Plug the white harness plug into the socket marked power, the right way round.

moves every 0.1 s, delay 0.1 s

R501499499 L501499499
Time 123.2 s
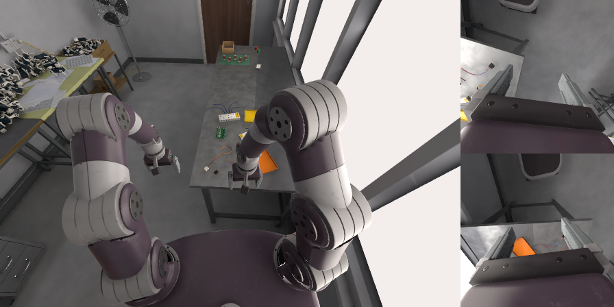C553 R515663332500600501400500493094e530545300 L431668350500600500400500493094e441555309

hold
hold
L500499499
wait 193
B502502497
B509510486
B519521470
B529531456
B536537446
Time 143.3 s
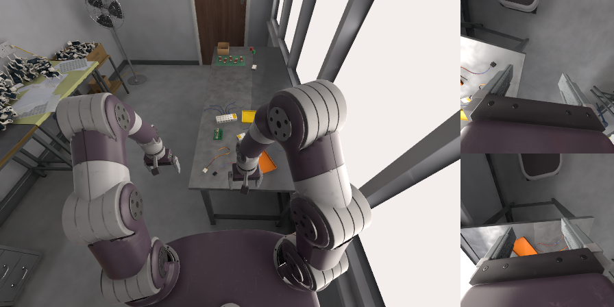C553 R514662332499600501400499493094e527545302 L430667351499600501400499493094e439555311

B537538444
B533535449
B526528460
B516517475
hold
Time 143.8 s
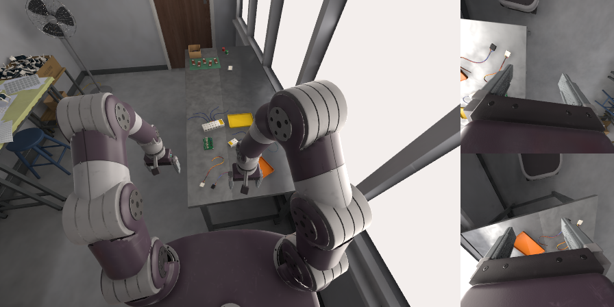C553 R516663331500600500400500493094e532544298 L432668350500600500400500493094e443555307

B500503497
R502499497 B499506494
B500510490
B500514486
B500519483
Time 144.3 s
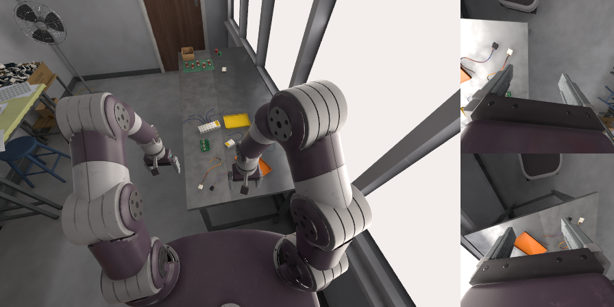C553 R514662332499600501400500493094e528545301 L430667351499600500400499493094e439555310

B499522479
B499525475
B500528472
B500532469
B500536465
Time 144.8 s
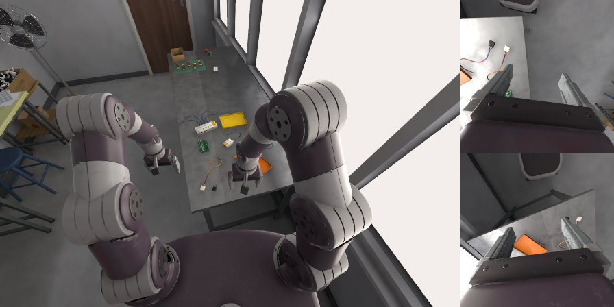C553 R515663332500600501400500493094e528545300 L431667350500600500400500493094e440555309

B500539461
B500542458
B500546455
B501549452
B501551450
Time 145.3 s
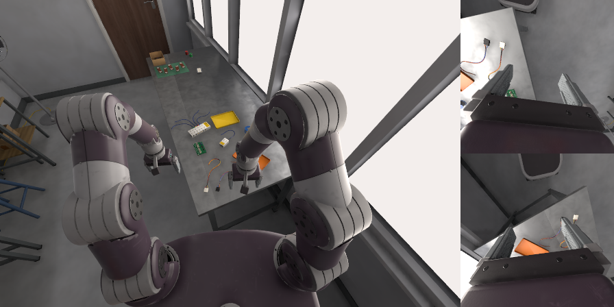C553 R515663332500600501400500493094e529545300 L431667350500600500400500493094e440555309

B501554447
B501556444
B501559441
B501562439
B502563438
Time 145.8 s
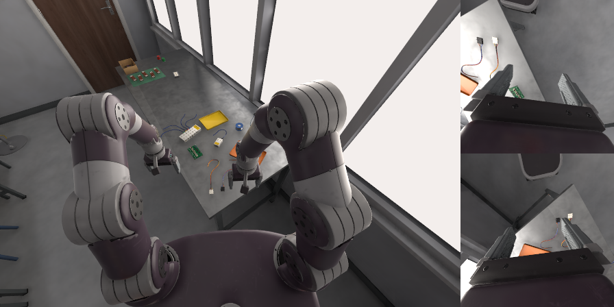C553 R515663332500600501400500493094e529545300 L431667350500600500400500493094e440555309

B502565436
B502567434
B502569432
B502571430
B502571430
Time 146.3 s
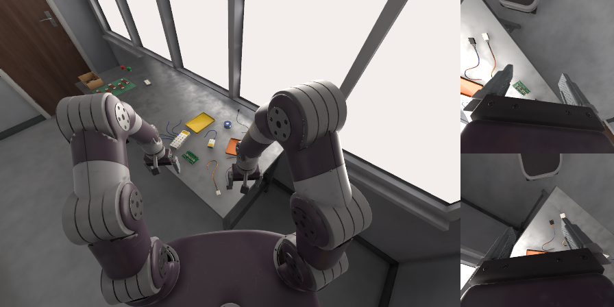C553 R515663332500600501400500493094e529545300 L431667351500600500400500493094e440555309

B502574427
B503574427
B503575426
B503575426
B502576425
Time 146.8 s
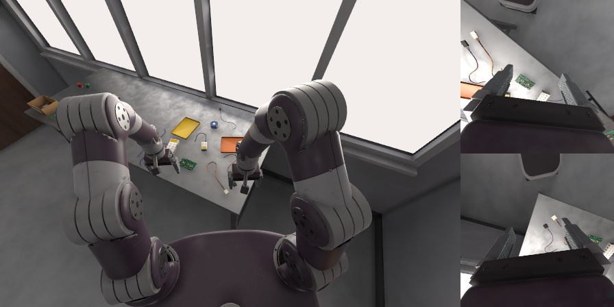C553 R515663332500600501400500493094e527545300 L431667351500600500400500493094e439555311

B502577425
B503575426
B503575426
B503576425
B503575426
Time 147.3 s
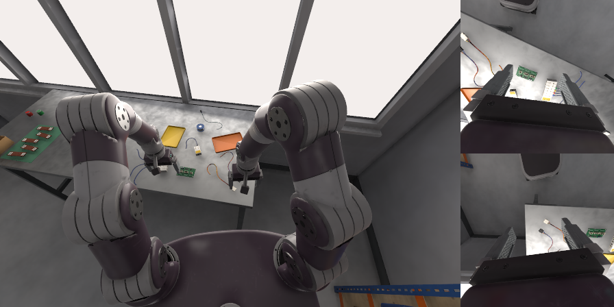C553 R515662332500600501400500493094e530545301 L431667351500600500400500493094e441555310

B503573427
B502574427
B502571429
B502571430
B502569432
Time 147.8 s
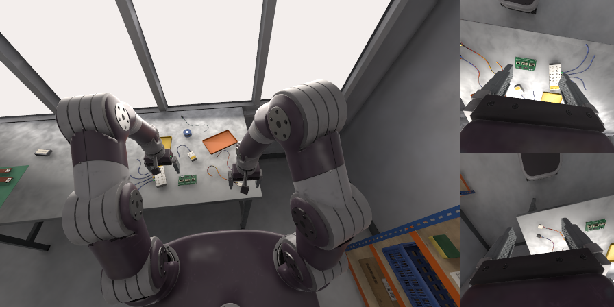C553 R515663332500600501400500493094e527545299 L431668351500600500400500493094e439555310

B502568434
B502566435
B502565436
B502563438
B501560441
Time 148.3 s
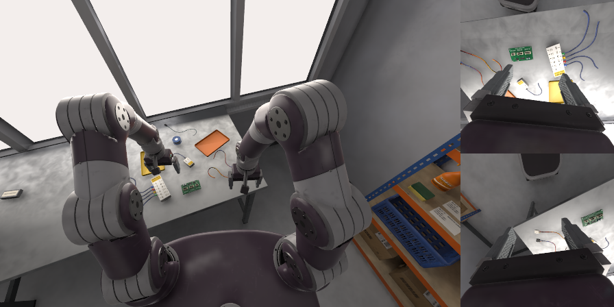C553 R515663332500600501400500493094e530545300 L431668351500600500400500493094e441555309

B501558443
B501554446
B501551449
B500549452
B500547454
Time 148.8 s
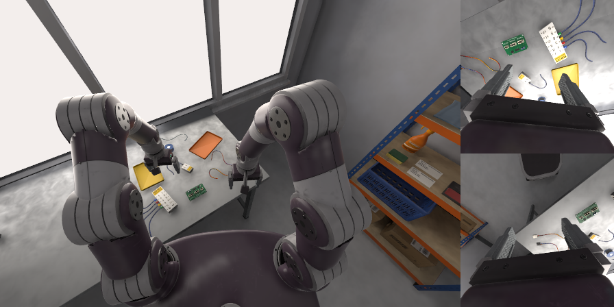C553 R515663332500600501400500493094e530545300 L431668351500600500400500493094e442555309

B501543457
B501540460
B500537463
B500534467
B500530471
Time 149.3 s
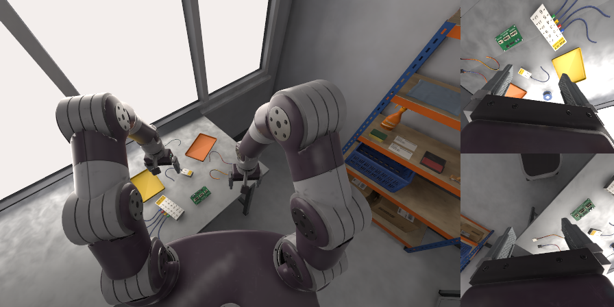C553 R515663332500600501400500493094e529545300 L431668350500600500400500493094e440555310

B500526474
B499523477
B499520480
B500516484
B500512488
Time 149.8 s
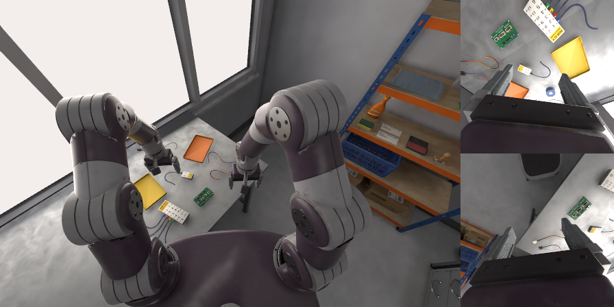C553 R515663332500600501400500493094e529545300 L431668350500600500400500493094e441555309

B500509492
B500505496
hold
hold
hold
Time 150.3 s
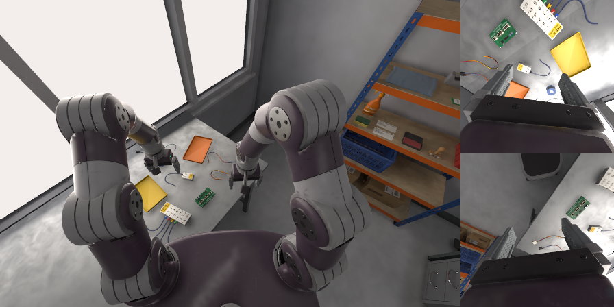C553 R515663332500600501400500493094e530545300 L431668350500600500400500493094e442555309

hold
hold
hold
hold
hold
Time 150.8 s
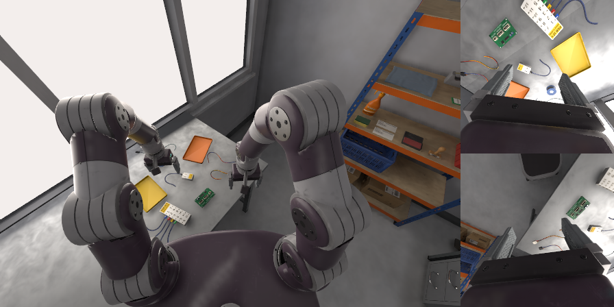C553 R515663332500600501400500493094e530545300 L431668350500600500400500493094e441555309

hold
L500502503501504501500
L500508510503512503500
L501515520505523505500
L504521530507534507500
L508528540510544509500
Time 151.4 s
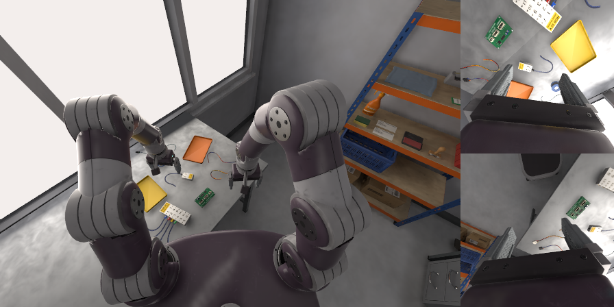C553 R515663332500600501400500493094e530545300 L431671355496600504401496511094e442558312

L516534547512554511500
Re500500501 L527538550513562513500e516541521
Re500500502 L541542550515570515500e520548518
L556544545518575516500
L570545536520579517500
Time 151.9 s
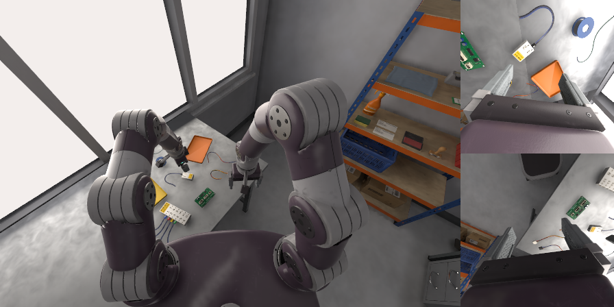C553 R515662332500600501400500493094e529544300 L442690380493595531461469587094e449577324

Re500500502 L580542523522580517500e525555506
L586525520529580517500
L588505518536579516500
L586492509540576515500
Re500501502 L580489493540569513500e511532491
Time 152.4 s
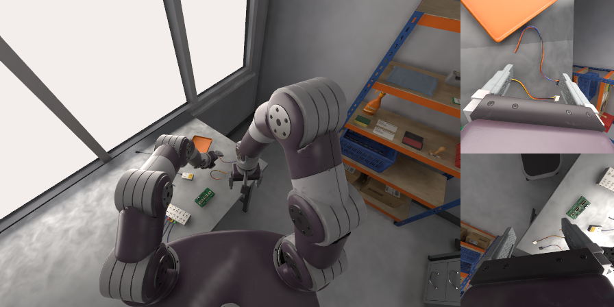C553 R515662331500600501400500493094e529544300 L483707395532577556582448523094e461603327

Re500500503 L572489480538562510500e510530489
Re499500503 L559490472534553507500e507525490
Re499500502 L545493469528543504500e505520492
L532495472522533502500
L521497479515522500500
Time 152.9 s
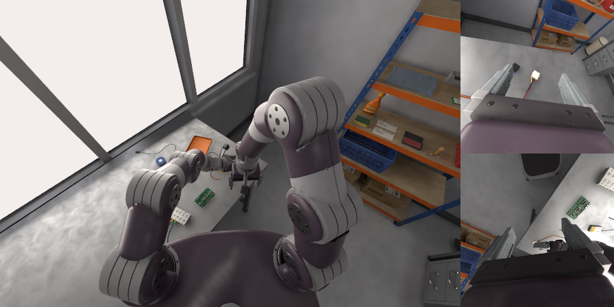C553 R515663332500600501400500493094e529544301 L516704388571556542560483422094e466617322

L511498487508512499500
hold
hold
hold
hold
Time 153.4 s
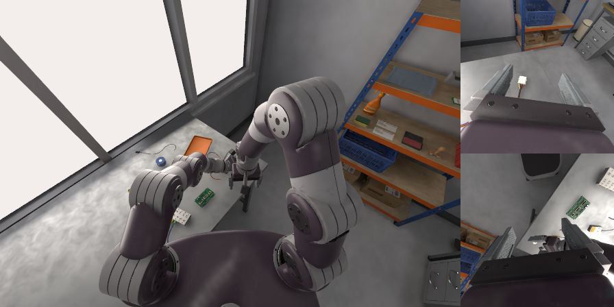C553 R515663331500600501400500493094e529544301 L523703381581550531536500407094e467619321

hold
L500498498
hold
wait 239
L500504504500501500460
L501510510500501500460
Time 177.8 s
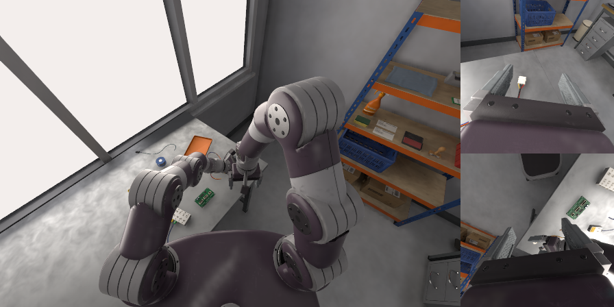C553 R515663331500600501400500493094e529544301 L523703381581550531536500407094e467619321

L502518515500501500460
L503523519500501500484
L502523515
L501520510
L500515506501499501500
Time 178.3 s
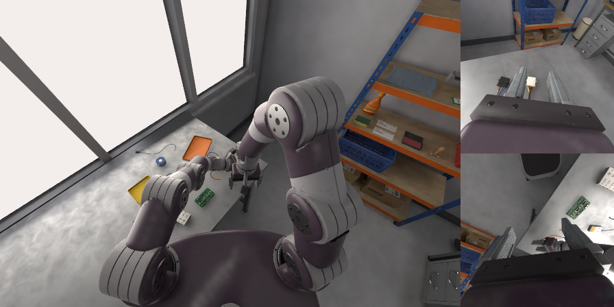C553 R515663331500600501400500493094e529544301 L525711388582550529533499406042e467634324

L500512502501499501494
L500509500
L500506499
L500502499
L500500499
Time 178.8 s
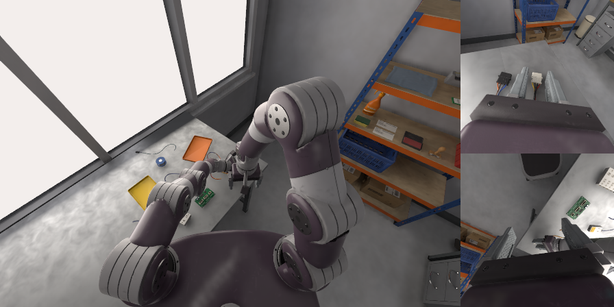C553 R515663331500600501400500493094e529544301 L525719390581551529534500406036e467643323

L500500499
hold
hold
L500499499500500500464
hold
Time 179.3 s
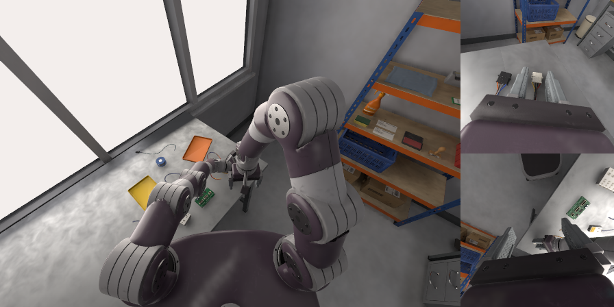C553 R515663331500600501400500493094e529544301 L525719391581550530534500406036e467643323

hold
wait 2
L499496499
L499493499
L500489499
L500486499
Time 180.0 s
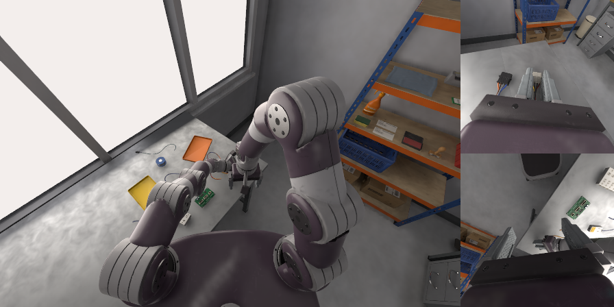C553 R515663331500600501400500493094e529544301 L525718391581550530534500406020e467642323

L500480498
L500474498
L501463499
L501453499
L501446499
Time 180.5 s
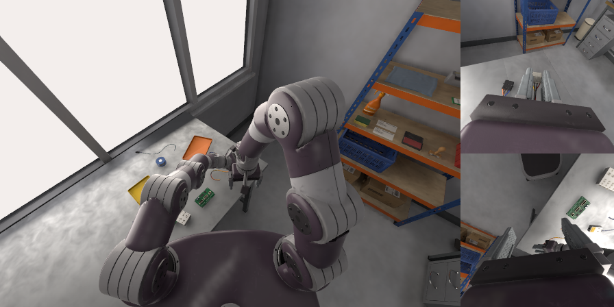C553 R515663331500600501400500493094e529544301 L525709390581550530535500406020e468628325

L501447498
L500449499
L500452499
L500460499
L501470499
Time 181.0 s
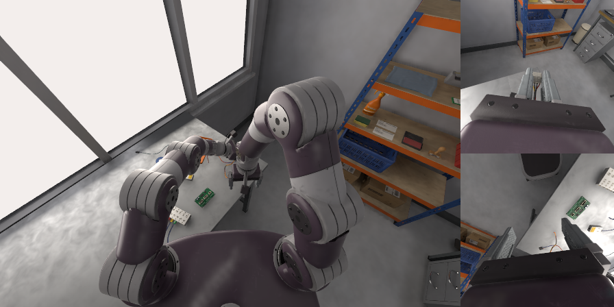C553 R515663331500600501400500493094e529544301 L525679390581550530535500406020e467603323

L501483499
hold
hold
hold
hold
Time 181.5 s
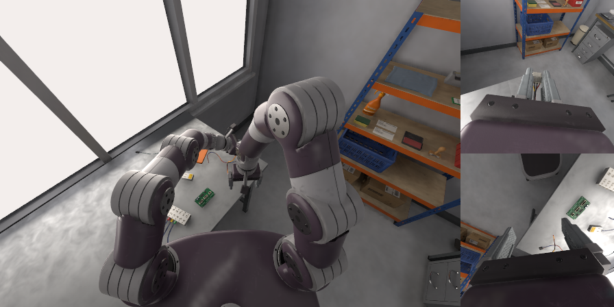C553 R515663332500600501400500493094e529544301 L525672390581550530534500406020e467597322

hold
hold
hold
hold
hold
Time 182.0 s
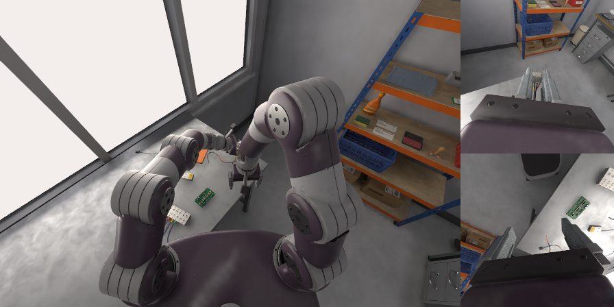C553 R515663331500600501400500493094e529544301 L525672390581550530534500406020e467597322

hold
hold
hold
hold
hold
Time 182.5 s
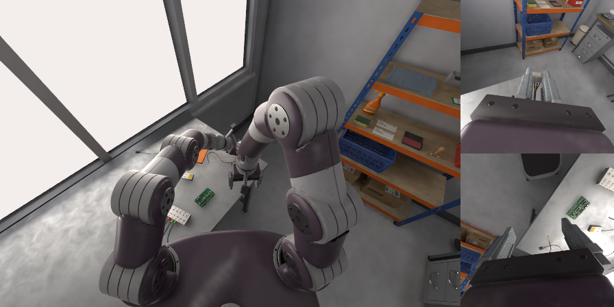C553 R515663331500600501400500493094e529544301 L525672390581550530534500406020e467597322

hold
hold
hold
hold
hold
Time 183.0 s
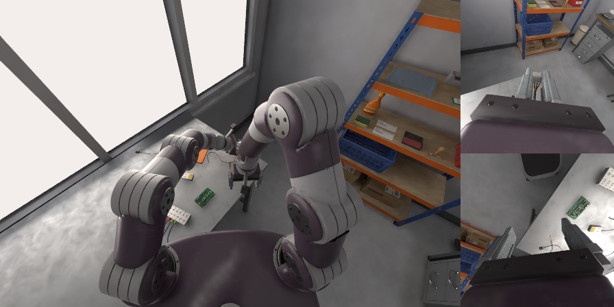C553 R515663331500600501400500493094e529544301 L525672390581550530534500406020e467597322

hold
hold
hold
hold
hold
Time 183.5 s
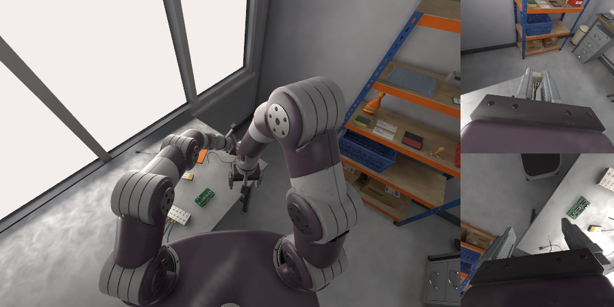C553 R515663331500600501400500493094e529544301 L525672390581550530534500406020e467597322

hold
hold
hold
L497499497496499500500
L494499495492497500500
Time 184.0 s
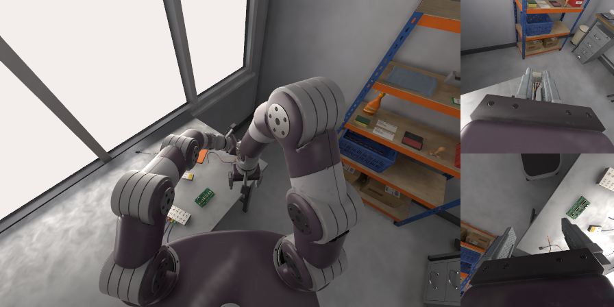C553 R515663331500600501400500493094e529544301 L525672390581550530534500406020e467597322

L490500492488495500500
L488500489485494501500
L486501488483494501500
L486501488482493501500
L486501488482493501500
